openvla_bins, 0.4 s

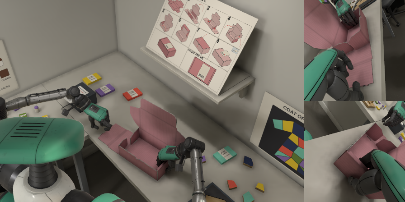R 59 287 1388, 0 73 68, -90 -30 32, 2, tips 17 41 122, 20 60 126, 3 57 125, -12 54 121, -27 54 108. L -228 135 1521, 16 77 62, -91 -13 39, 18, tips 16 -23 105, 17 -69 106, 6 -43 74, -10 -40 65, -21 -39 59. Base. Camera 1972, 0 -74 -68

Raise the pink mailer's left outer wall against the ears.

128 131 130 127 128 127 0 128 128 128 128 128 128 128 128 128 128 128 128 128 128 128 128 137 137 128 128 128 57 128 129 129 127 125 130 128 128 129 128 128 128 128 127 128 128 128 128
